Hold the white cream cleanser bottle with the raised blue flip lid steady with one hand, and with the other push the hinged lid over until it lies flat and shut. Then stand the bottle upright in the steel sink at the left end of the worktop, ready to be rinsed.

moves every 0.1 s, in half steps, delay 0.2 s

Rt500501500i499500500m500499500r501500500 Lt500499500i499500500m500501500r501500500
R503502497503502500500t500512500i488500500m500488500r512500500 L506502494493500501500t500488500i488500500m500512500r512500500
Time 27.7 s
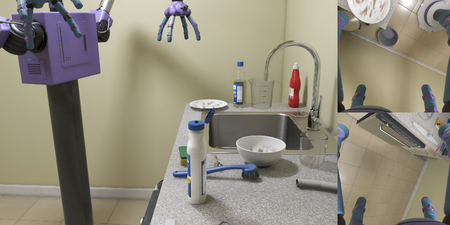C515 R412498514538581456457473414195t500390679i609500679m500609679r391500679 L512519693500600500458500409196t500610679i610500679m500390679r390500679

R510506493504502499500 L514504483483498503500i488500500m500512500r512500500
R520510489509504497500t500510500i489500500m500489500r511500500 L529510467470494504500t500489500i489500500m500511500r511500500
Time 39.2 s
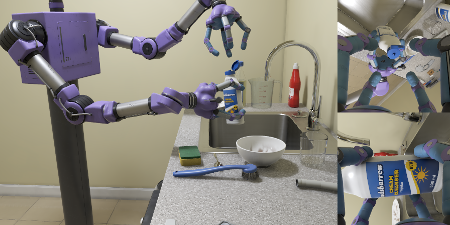C515 R560574562589513545466583544103t500437678i564497678m497560678r444504678 L560527582516589457598481496085t500552679i552500679m500448679r448500679

hold
hold
L499516496501500501500
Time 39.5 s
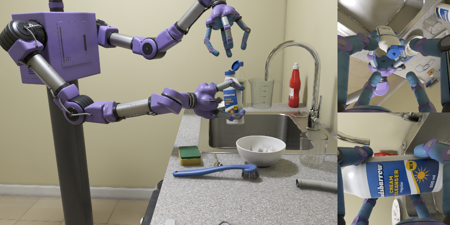C515 R560574562589513545466583544103t500437678i564497678m497560678r444504678 L560527582516589457598481496085t500552679i552500679m500448679r448500679

L497534491506500503500
L496554487508500503500
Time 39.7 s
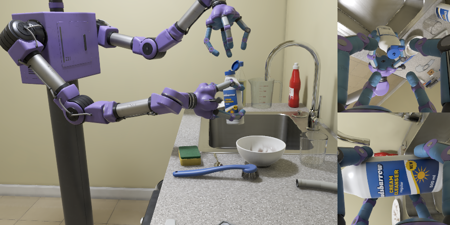C515 R560574562589513545466583544103t500437678i564497678m497560678r444504678 L560528582515589458598481496085t500552679i552500679m500448679r448500679

L493560484508500503500
L486552483508500503500
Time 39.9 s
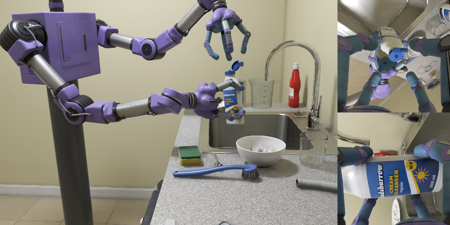C515 R560574562589513545466583544103t500437678i564497678m497560678r444504678 L559534581514591460598482495085t500552679i552500679m500448679r448500679

L478532480506498503500
L469508480
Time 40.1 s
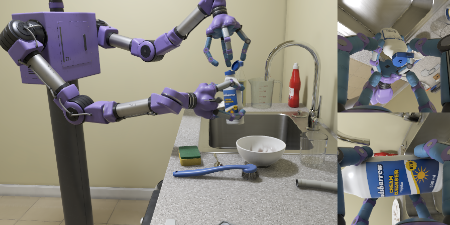C515 R560574562589513545466583544103t500437678i564497678m497560678r444504678 L558540579513592463599484494085t500552679i552500679m500448679r448500679

L464490482
L461484482
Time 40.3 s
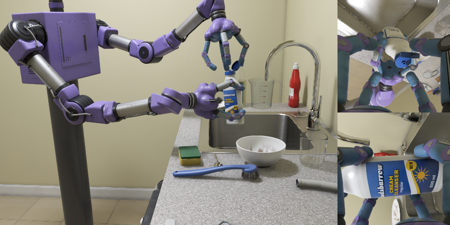C515 R560574562589513545466583544103t500437678i564497678m497560678r444504678 L555541577513593464599485495085t500552679i552500679m500448679r448500679

L461488479
L464498480
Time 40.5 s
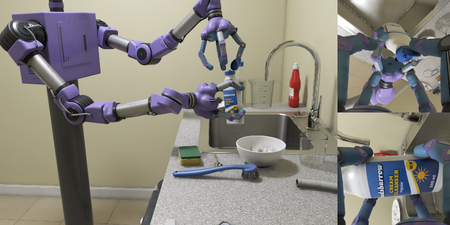C515 R560574562589513545466583544103t500437678i564497678m497560678r444504678 L551540575513592464599484495085t500552679i552500679m500448679r448500679

L466506480
L473512481
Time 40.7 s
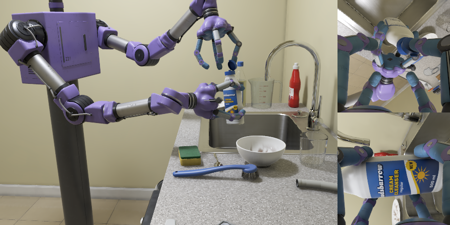C515 R560574562589513545466583544103t500437678i564497678m497560678r444504678 L547539573513592464599484495085t500552679i552500679m500448679r448500679

L482514484
L490518490
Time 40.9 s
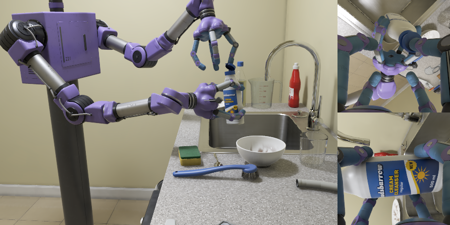C515 R560574562589513545466583544103t500437678i564497678m497560678r444504678 L544540571513592464599484495085t500552679i552500679m500448679r448500679

L494516494
L497510497
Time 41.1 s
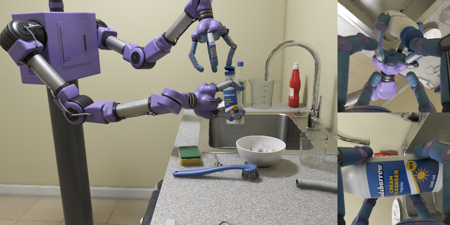C515 R560574562589513545466583544103t500437678i564497678m497560678r444504678 L543542569513592464599484495085t500552679i552500679m500448679r448500679

hold
hold
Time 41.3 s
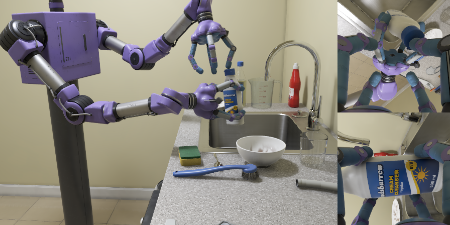C515 R560575562589513545466583544103t500437678i564498678m497560678r444504678 L542543569513592464599484495085t500552679i552500679m500448679r448500679

L510494504t500495500i495500500m500505500r505500500
L524484508501502501500
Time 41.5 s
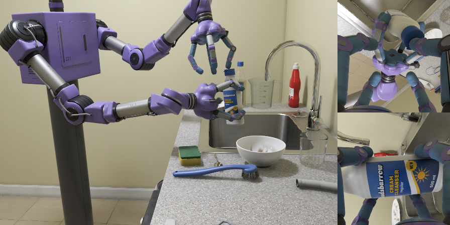C515 R560574562589513545466583544104t500437678i564498678m497560678r444504678 L542543569513592464599484495085t500552679i552500679m500448679r448500679

L549482505
L566490500t500496500i495500500m500505500r505500500
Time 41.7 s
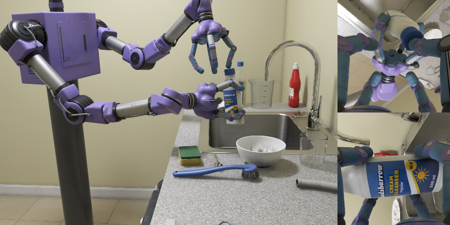C515 R560574562589513545466583544103t500437678i564497678m497560678r444504678 L545541570513593465599484495078t500548679i549500679m500451679r451500679

L564514497t500496500i495500500m500505500r505500500
L547536494t500496500
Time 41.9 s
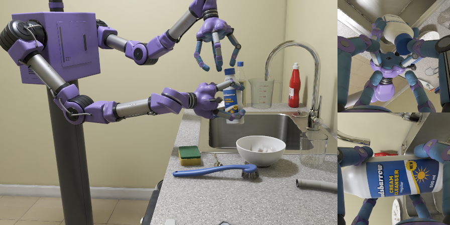C515 R560574562589513545466583544103t500437678i564497678m497560678r444504678 L551540570512593465599485494074t500547679i547500679m500453679r453500679

L524544491t500496500i495500500m500505500r505500500
L510538490t500496500i495500500m500505500r505500500
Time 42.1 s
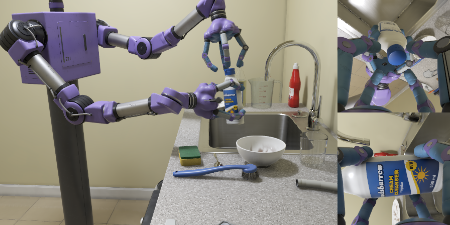C515 R560574562589513545466583544103t500437678i564497678m497560678r444504678 L557544569511593465599486494068t500544679i544500679m500457679r457500679

L501522496t500496500
Lt500496500i495500500m500505500r505500500
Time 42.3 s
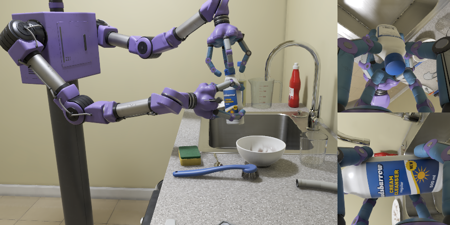C515 R560574562589513545466583544103t500437678i564497678m497560678r444504678 L558548568512593465599485494063t500541679i541500679m500459679r459500679

L500500500t500496500i495500500m500505500r505500500
Lt500496500i495500500m500505500r505500500
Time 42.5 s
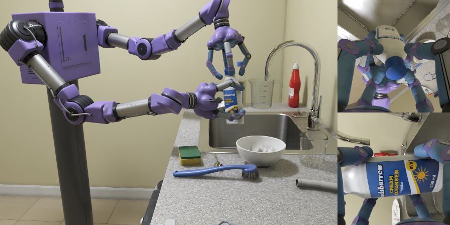C515 R560574562589513545466583544103t500437678i564497678m497560678r444504678 L558549568512593465599485494058t500539679i539500679m500461679r461500679

Lt500496500i495500500m500505500r505500500
Lt500496500i495500500m500505500r505500500
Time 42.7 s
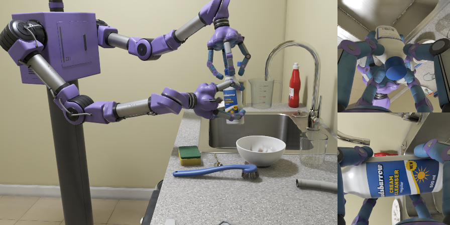C515 R560574562589513545466583544103t500437678i564497678m497560678r444504678 L558549568512593465599485494052t500536679i535500679m500465679r465500679

Lt500496500i495500500m500505500r505500500
Lt500496500i495500500m500505500r501500500
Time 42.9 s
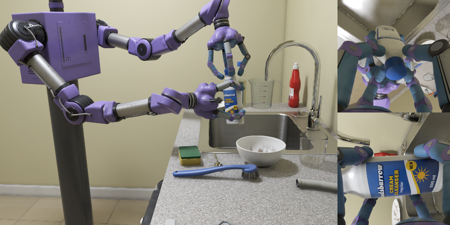C515 R560574562589513545466583544103t500437678i564497678m497560678r444504678 L558549568512593465599485494047t500534679i533500679m500467679r467500679

Lt500496500i495500500m500505500r499500499
Lt500496500i495500500m500500499
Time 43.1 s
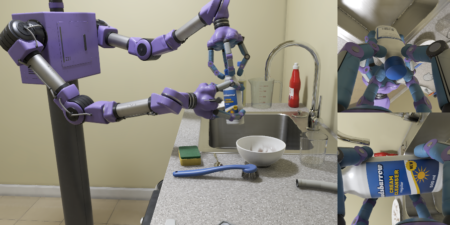C515 R560574562589513545466583544104t500437678i564497678m497560678r444504678 L558549568512593465599485494042t500531679i529500679m500470679r468500679

Lt500496501i495500500m500500499
Lt500496500i495500500
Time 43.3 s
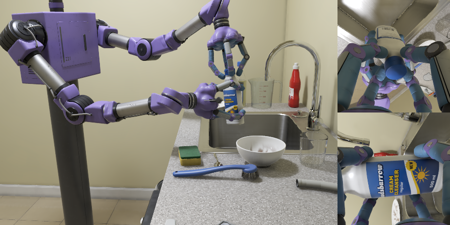C515 R560574562589513545466583544104t500437678i564497678m497560678r444504678 L558549568512593465599485494039t500528679i526500679m500470679r467500679

Lt500495500i495500500r499500500
Lt500494500i495500500
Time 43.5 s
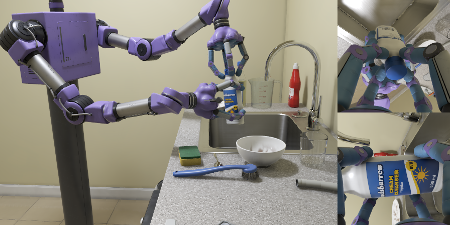C515 R560574562589513545466583544104t500437678i564497678m497560678r444504678 L558549568512593465599485494038t500527679i524500679m500470679r466500678

Lt500499500i499500499
Lt500493496i489500494m500512495r511500496
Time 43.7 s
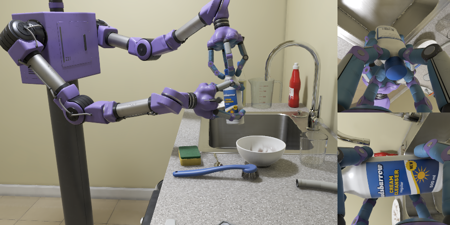C515 R560574562589513545466583544103t500437678i564497678m497560678r444504678 L558549568513593465599485494036t500525679i523500680m500469679r466500679

Lt500486491i479500487m500523489r521500490
Lt500481488i472500482m500530483r528500485
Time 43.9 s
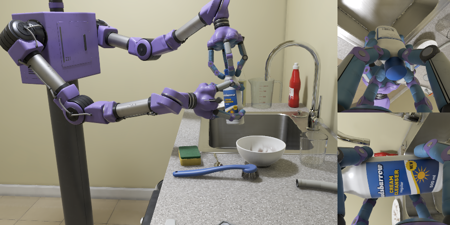C515 R560574562589513545466583544103t500437678i564497678m497560678r444504678 L558549568513593465599485494035t500524679i522500679m500470679r467500678

Lt500484491i475500485m500525487r523500488
Rt499517497i474518493m519473492 Lt500483491i474500484m500526486r525499488
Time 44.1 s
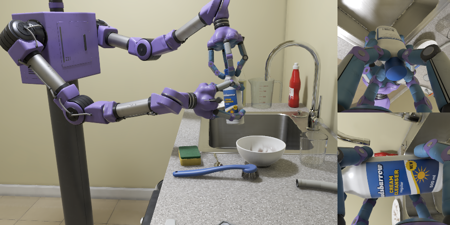C515 R560574562589513545466583544103t500437678i564497678m497560678r444504678 L558550568513593465599485494032t500523678i521500678m500472678r468500677

Lt500483490i472500483m500527485r526499487
hold
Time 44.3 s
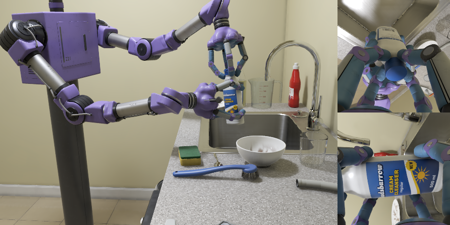C515 R560574562589513545466583543104t500437678i564497678m497560678r444504678 L558549568513593465599484494032t500523678i521500678m500472678r468500677

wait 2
Rt499517497
Rt499517497 L499496499
Rt499517497
Rt499517497
Rt499517496
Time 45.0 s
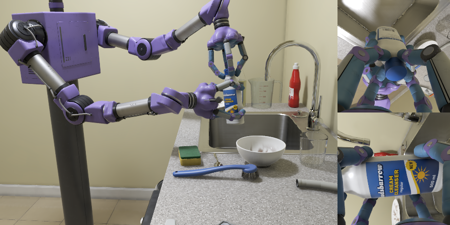C515 R560574562589513545466583544104t500436678i564496679m497560678r444505678 L558549568513593466599484494032t500523678i521500678m500472678r469500677

Rt499517496
R500500500t499513498i479510496m510478495r519489495
Rt500504499i493504499m504493499r506496499 Lm501527484r526498487
Rt500499500i501500500m500501500r499500500
Rt500497500i503501500m500503500r497499500
Rt500495500i505501500m500505500r495499500
Rt500483500i517503500m503519500r476496500
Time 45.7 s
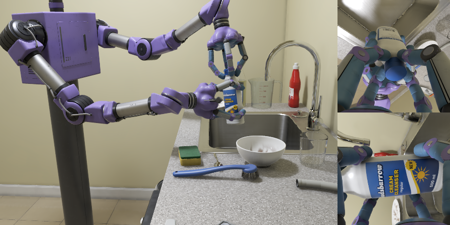C515 R560574562589513545466583544107t500435678i566496678m496562678r442506678 L558549568513593466599484494032t500523678i521500678m500472678r469500677

Rt500474500i528504499m503529500r467495500
Rt500481500i519503500m503523500r474496500
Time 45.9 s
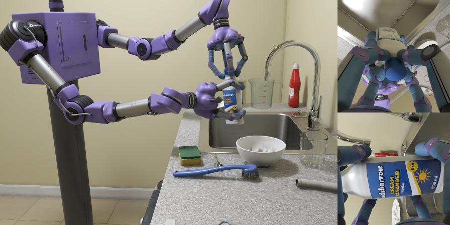C515 R560574562589513545466583544118t500429678i571497679m497567678r436504678 L558550568512593465599485494032t500523678i521500678m501472678r469500677

Rt500492500i509501500m501512500r487498500
Rm501502500r498499500
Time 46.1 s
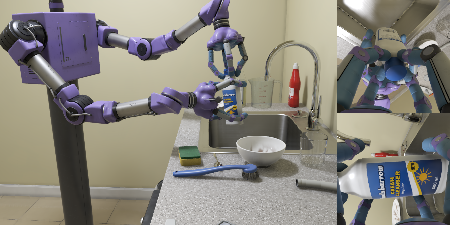C515 R560574562589513545466583544155t500411678i589500679m499586679r414501679 L558550568512593465599485494032t500523678i521500678m501472678r469500677

Ri499500500
hold
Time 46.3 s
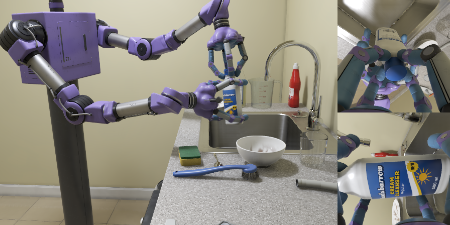C515 R560574562589513545466583544158t500411678i589500679m500589679r411500679 L558550568512593465599485494032t500523678i521500678m501472678r469500677

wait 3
R499500499
hold
R497500500
R496498499
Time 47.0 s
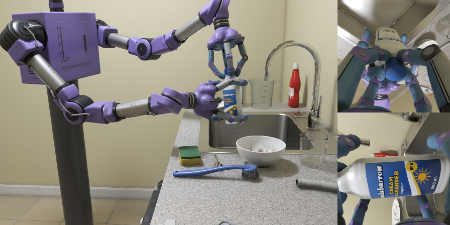C515 R560574562589513545466583544158t500411678i589500679m500589679r411500679 L558550568512593465599485494032t500523678i521500678m501472678r469500677

R486496494
R475492488 L500498503
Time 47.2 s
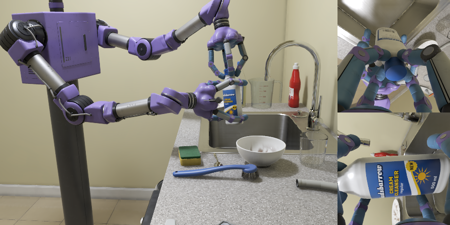C515 R560574562589513545466583544158t500411678i589500679m500589679r411500679 L558550568512593465599485494032t500523678i521500678m501472678r469500677

R455486479 L504506516500500500500t501488493i479500488m500520489r517498492
R440478469 L511516531503500500500t501489494i480500489m500520490r516498493
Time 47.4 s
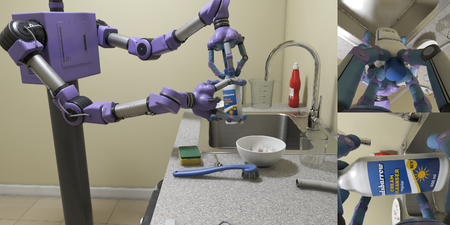C515 R557573561589513544466583544158t500411678i589500679m500589679r411500679 L558550568512593465599485494032t500523678i521500678m501472678r469500677

R426478463 L520532553506500503500t501489494
R422474462 L526546570507500504500t501488494
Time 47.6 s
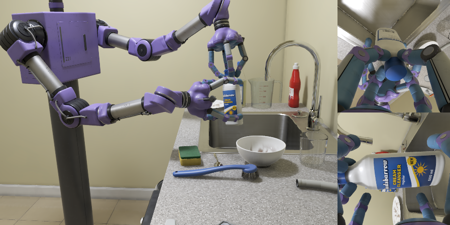C515 R551571557589513544466583544158t500411678i589500679m500589679r411500679 L559552571512593466599485494032t500523678i521500678m501472678r469500677

R423474463 L531554584510498504500
R431476466 L534556587513500504500
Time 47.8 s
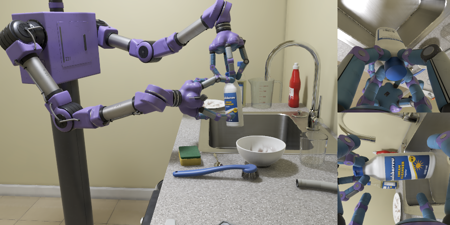C515 R540568552589513544466583544158t500411678i589500679m500589679r411500679 L563558581511595470599487494032t500523678i521500678m501472678r469500678

R448484472 L534558587513500504500
R466488482 L532560588510500504500t501486492i477500487m499522488r520498491
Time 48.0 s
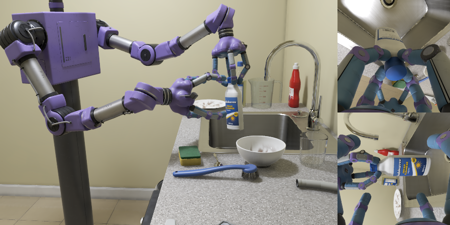C515 R535566550589513544466583544158t500411678i589500679m500589679r411500679 L565563588509596473599488493032t500523678i521500678m501472678r469500678

R482494493 L531564584510500504500t501487493i479499488m499520489r518498492
L528570573510500504500t501488494i480499489m499520490r517498493
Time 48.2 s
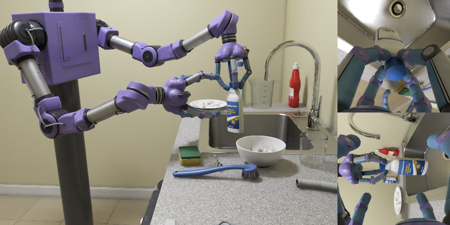C515 R531565547589513544466583544158t500411678i589500679m500589679r411500679 L569572599507597478599491493032t500523678i521500678m501472678r469500678

L518584547t501487493i479499488m500521489r518498492
L508592523503500500500t501485492i476499486m500524487r521498490
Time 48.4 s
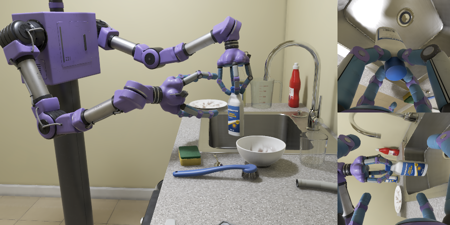C515 R530565547589513544466583544158t500411678i589500679m500589679r411500679 L572578605506598481599493493032t500523678i521500678m501472678r468500678

L501584507t501483491i473499484m500527485r524498488
L500568500t501483490i472499482m499528484r525498487
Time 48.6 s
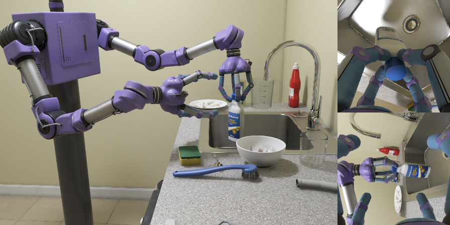C515 R530565547589513545466583544158t500411678i589500679m500589679r411500679 L573588608505598482599493492032t500523678i521500678m501472678r469500678

L499552499t501483490
L500538497t501483490
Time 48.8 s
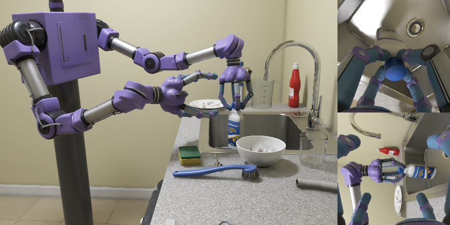C515 R530565547589513545466583544158t500411678i589500679m500589679r411500679 L573596608505598482599493492032t500523678i521500678m501472678r469500678

L500520497
hold
